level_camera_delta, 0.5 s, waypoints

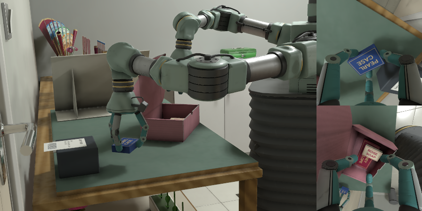R 66 282 1461, -14 99 -10, 91 8 -41, 61, tips 0 -39 146, 33 19 146, -33 19 146. L -110 358 1081, -2 100 -8, -34 -9 -94, 58, tips 0 36 146, 33 -19 146, -33 -19 146. Base. Camera 439, -1 23 97, 100 4 0

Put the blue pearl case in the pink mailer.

R517478603465517509487t500506501i496497500m505498500 L560469584502558499485t500490498i485507496m514506496 B500500500
